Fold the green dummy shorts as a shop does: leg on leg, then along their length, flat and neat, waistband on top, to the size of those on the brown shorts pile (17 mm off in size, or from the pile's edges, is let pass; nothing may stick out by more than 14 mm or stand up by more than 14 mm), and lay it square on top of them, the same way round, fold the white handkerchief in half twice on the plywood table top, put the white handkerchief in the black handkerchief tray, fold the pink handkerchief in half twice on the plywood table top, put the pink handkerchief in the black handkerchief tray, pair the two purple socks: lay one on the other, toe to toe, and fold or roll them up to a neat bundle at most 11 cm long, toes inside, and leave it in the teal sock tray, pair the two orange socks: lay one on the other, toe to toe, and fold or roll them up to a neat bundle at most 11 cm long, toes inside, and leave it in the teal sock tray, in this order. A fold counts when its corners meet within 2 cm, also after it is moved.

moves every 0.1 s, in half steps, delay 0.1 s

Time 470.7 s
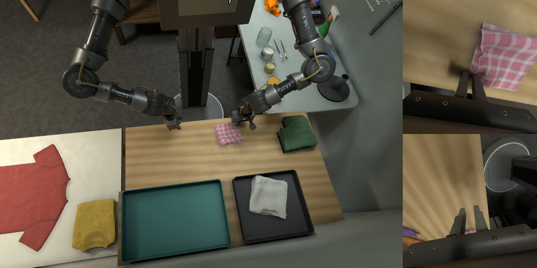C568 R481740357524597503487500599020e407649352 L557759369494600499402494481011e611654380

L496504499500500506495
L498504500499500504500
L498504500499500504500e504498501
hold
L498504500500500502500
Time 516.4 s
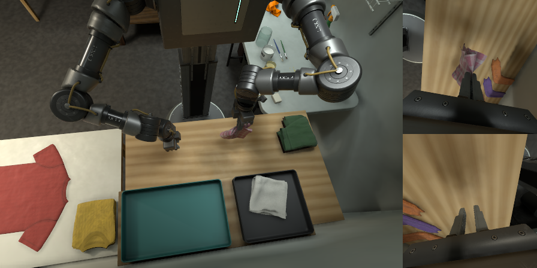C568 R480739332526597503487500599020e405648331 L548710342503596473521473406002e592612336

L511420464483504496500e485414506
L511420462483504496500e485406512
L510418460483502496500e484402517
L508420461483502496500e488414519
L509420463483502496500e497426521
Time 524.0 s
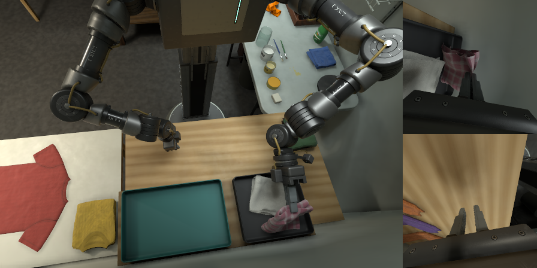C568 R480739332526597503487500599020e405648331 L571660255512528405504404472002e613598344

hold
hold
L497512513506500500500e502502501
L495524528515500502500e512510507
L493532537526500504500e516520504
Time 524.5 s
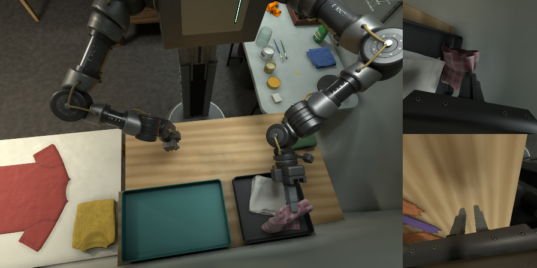C568 R480739332526597503487500599020e405648331 L571661256512529405504404471002e614598344

L496534534532500504500e514520507
L497536530534500506500e504512499
L496538526532500504500
L496526517521500503500
hold
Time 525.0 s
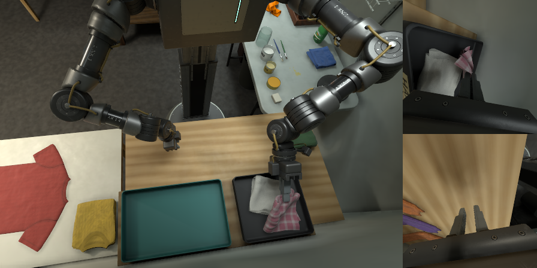C568 R480739332526597503487500599020e405648331 L570670264510553416507415448002e616602345

hold
hold
hold
hold
hold
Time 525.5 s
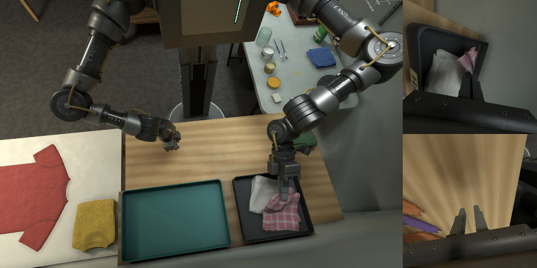C568 R480739332526597503487500599020e405648331 L569671265510556418507417445002e616602345

L500490494494500500500
L503480487485500498500
L505468478479500497500
L507462469479500497500
L507456461485500498500
L506456457
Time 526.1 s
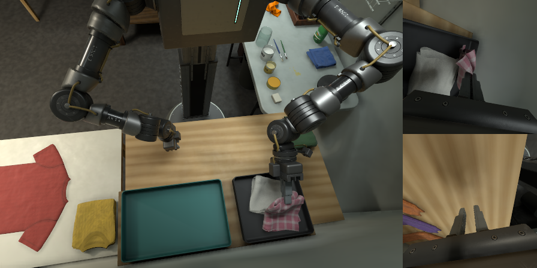C568 R480739332526597503487500599020e405648331 L570666261511546412506411455002e616602345

L501456465506500500500e487472497
L500454475515500502500e483460496
L497448486524500504500e481456497
L493450498528500505500e477452498
L489450515532500504500e475450498
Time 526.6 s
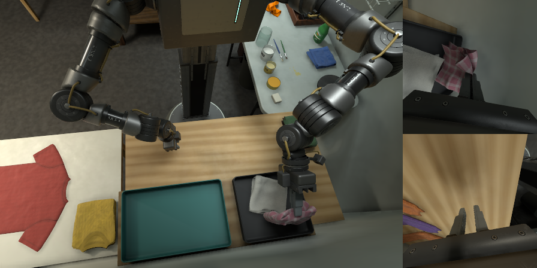C568 R480739332526597503487500599020e405648331 L571654253510551415507414449002e613594345

L485452531534500504500
L482464542533502502500
L485476545530506496500
L486486541524514490500
L488492534521522484500
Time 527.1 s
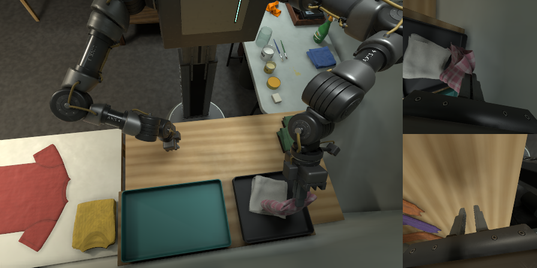C568 R480739332526597503487500599020e405648331 L567644260508572431506431428002e608583345

L489498530518526483500
L489498528518528481500
L490498525518528481500
L491498521516528481500
L492498517514528482500
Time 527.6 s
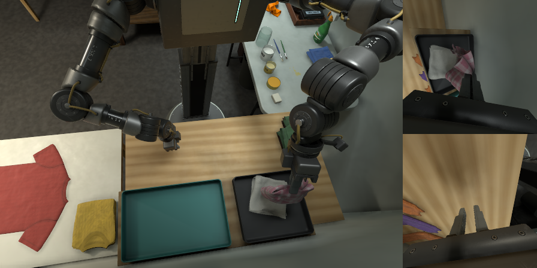C568 R480739332526597503487500599020e405648331 L564643268506582442480445419002e606577346

L493500512512528482500
L494500510510530481500
L496500509508532482500e491484504
L496498509506532482500e493482506
L494498508506532482500
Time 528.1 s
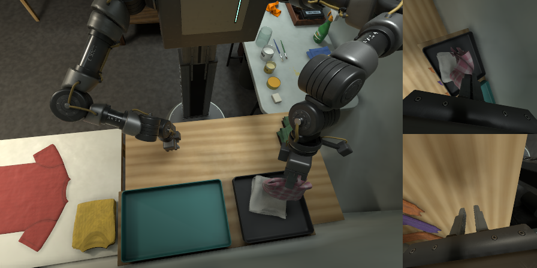C568 R480739332526597503487500599020e405648331 L563643271506586449452458423002e603574346

L494500508506532482500
L495500505506532482500
L497500505506532482500
L495500505506532482500
L495500505506532482500
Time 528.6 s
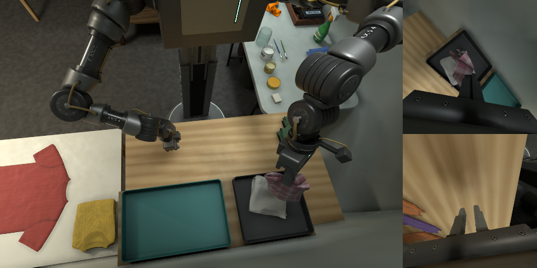C568 R480739332526597503487500599020e405648331 L561643273506587451426471439002e601571347

L497500503506532482500
L496498501504532483500
L496498501504532483500
L496500501504532483500
L496500499504534483500
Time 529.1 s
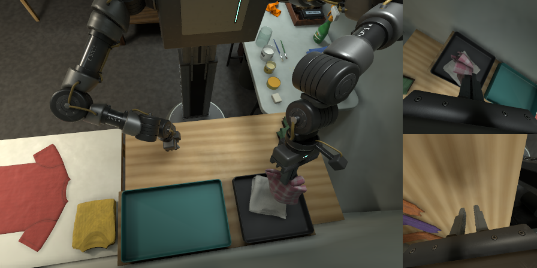C568 R480739332526597503487500599020e405648331 L560643273506588453409486462002e599569347

L496500499502534483500
L496500499502532483500
L496500501502532483500
L496498501502534483500
L496498501502534483500e488486503
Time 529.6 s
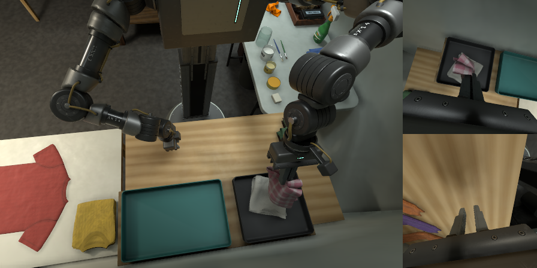C568 R480739332526597503487500599020e405648331 L559643273506588454401501489002e597567348

L496500499504532483500
L496500499504532483500
L496500499502532483500
L496498501501532481500
L498500500499532482500
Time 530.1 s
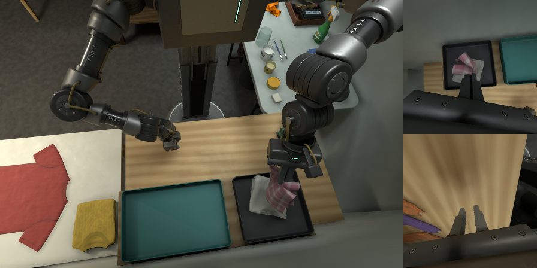C568 R480739332526597503487500599020e405648331 L558643273506588454403516518002e594565348

L498500499499532482500
L497500497499532482500
L497500495499532480500
L496500493497532480500
L496500491497532480500
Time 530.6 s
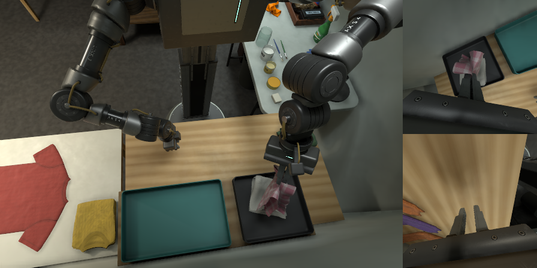C568 R480739332526597503487500599020e405648331 L557643272508587451416532544002e592563349

L498500490499532482500
L499502490499532482500
L499502488497532482500
L498502486497532480500
L497502486497532480500
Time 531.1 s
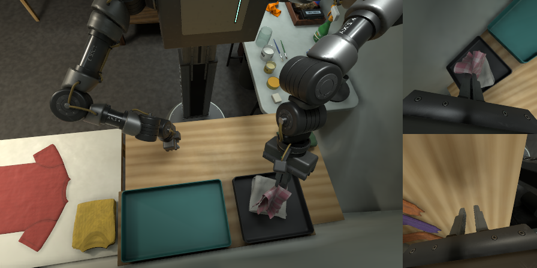C568 R480739332526597503487500599020e405648331 L557643270508585448437545564002e590562349

L498502486497530480500
L498504484495530481500e499510494
L498506478491528480500e505522488
L501510473486526477500e506530484
L503514464484524477500e506534482
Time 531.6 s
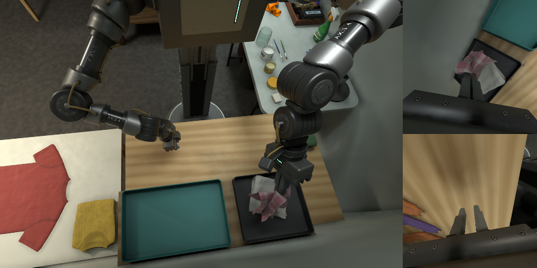C568 R480739332526597503487500599020e405648331 L556644266508581442465557575002e589564348

L503518462482522478500e506538482
L502514467485518481500e503530487
L500510475488514487500
L500504485494508493500
hold
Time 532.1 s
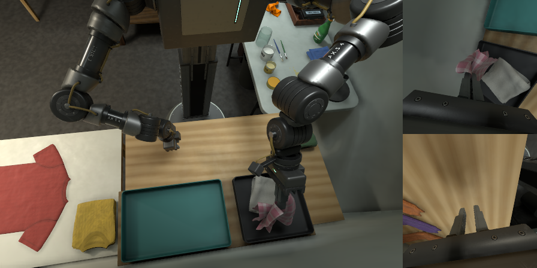C568 R480739332526597503487500599020e405648331 L556648257510571431489570570002e589571344

hold
hold
hold
hold
hold
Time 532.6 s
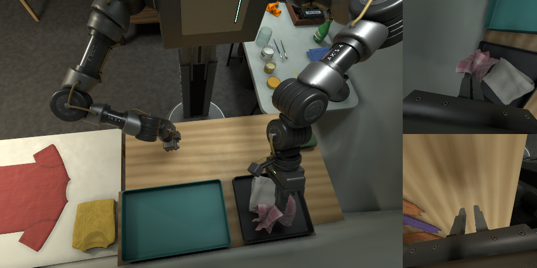C568 R480739332526597503487500599020e405648331 L556648256510571430490571570002e590572344

hold
hold
hold
hold
hold
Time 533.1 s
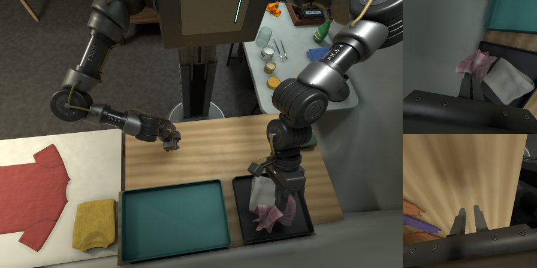C568 R480739332526597503487500599020e405648331 L556648256510571430490571570002e590572344

hold
L498500499504502499500
L497500495508502500500
L497502486513500503500
L496502483517500502500
L495502481519500501500
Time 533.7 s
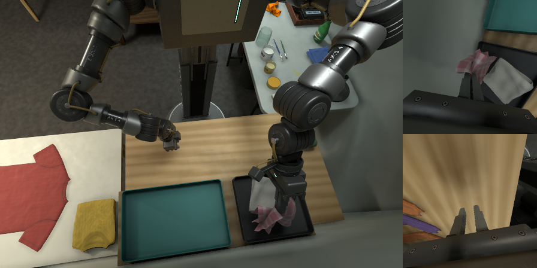C568 R480739332526597503487500599020e405648331 L556648255509575435490566575002e588572343

L497502480519500503500
L497504482519500503500
L497506482519500503500
L497508480519500501500
L497508480519500501500
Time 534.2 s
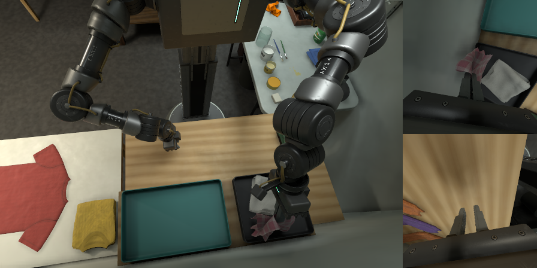C568 R480739332526597503487500599020e405648331 L555649250507586449489552585002e579577341

L496508485515500502500
L497506488511500501500e446546489
L499502494506500500500
hold
hold
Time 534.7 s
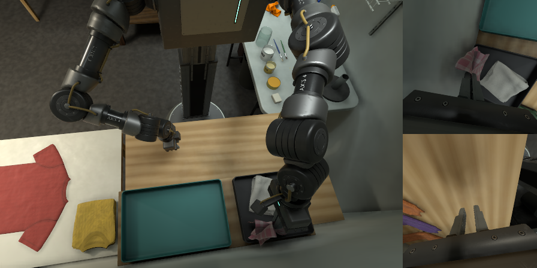C568 R480739332526597503487500599020e405648331 L554651247506591458488542590002e565586338

hold
hold
hold
hold
L506504499499512494500
L510508498499524488500
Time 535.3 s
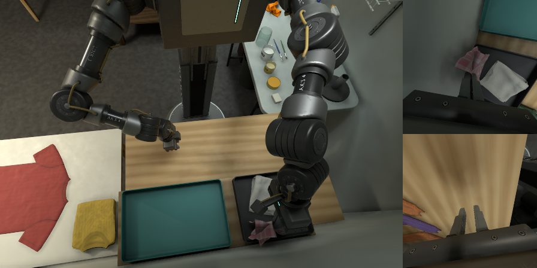C568 R480739332526597503487500599020e405648331 L554651247506590458489543590002e564587338

L508512500498528486500
L503518505497524488500
L501522510496516493500e541496500
L499522513497508495500e537502501
L500520508498504499500
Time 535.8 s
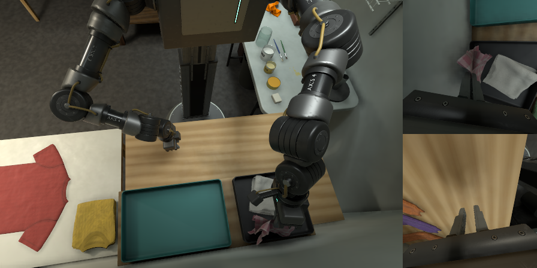C568 R480739332526597503487500599020e405648331 L556655247506589454510545589002e571585338

L499518504
hold
L499504502
hold
hold
hold
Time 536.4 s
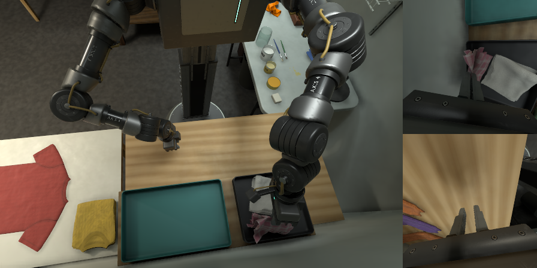C568 R480739332526597503487500599020e405648331 L555658248506588453511546588002e575586338

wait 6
L500500500
hold
hold
L499510504496500499500
L501516510491500498500
L501518518489500497500
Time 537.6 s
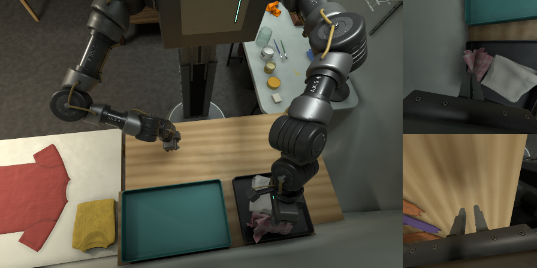C568 R480739332526597503487500599020e405648331 L555659249506587452511547587002e575586338

L503514526487500497500
L502514532483500498500
L501512535483502498500
L500510525489500499500
hold
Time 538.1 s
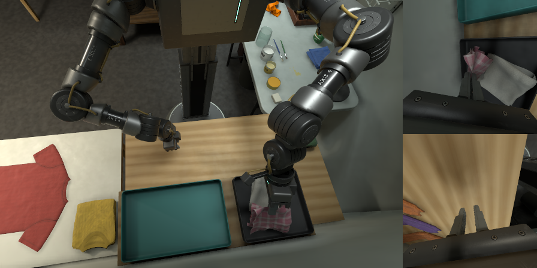C568 R480739332526597503487500599020e405648331 L556663256508580441513558580002e587583339

hold
hold
hold
hold
hold
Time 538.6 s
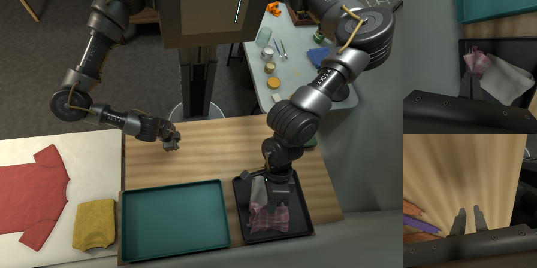C568 R480739332526597503487500599020e405648331 L556663256508580441512558580002e588583339

hold
L499500513496502499500
L501500527492500500500
L501500535489500499500
L502500532489500499500
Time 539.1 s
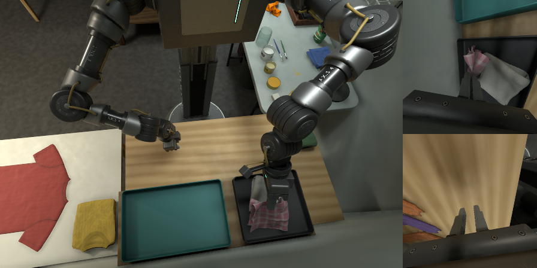C568 R480739332526597503487500599020e405648331 L556663259508578438512561578002e590583340

L501500520
hold
hold
hold
hold
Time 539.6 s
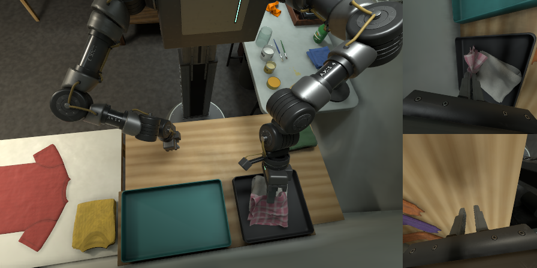C568 R480739332526597503487500599020e405648331 L556664263509575435513564576002e593581341

L502504514496500499500
L502512524491500498500
L501520529489500499500
L501524527491500498500
L500518516
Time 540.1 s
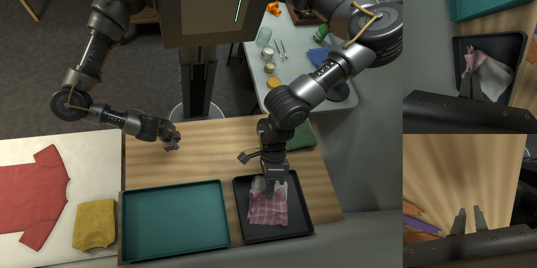C568 R480739332526597503487500599020e405648331 L556666267509572431513568572002e595582341

hold
hold
hold
L503514503
L505528505499500502500
L506534509501498504500
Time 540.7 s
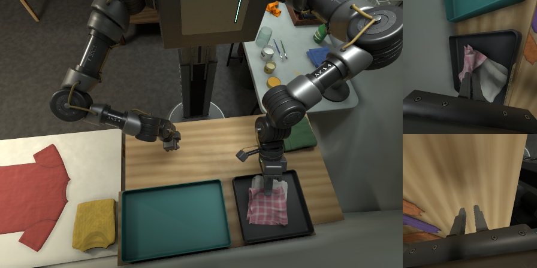C568 R480739332526597503487500599020e405648331 L556669269510571430514569571002e595584341

L504530509503498503500
L502526510504498501500
L502520508504500501500
L501510506
L500504502
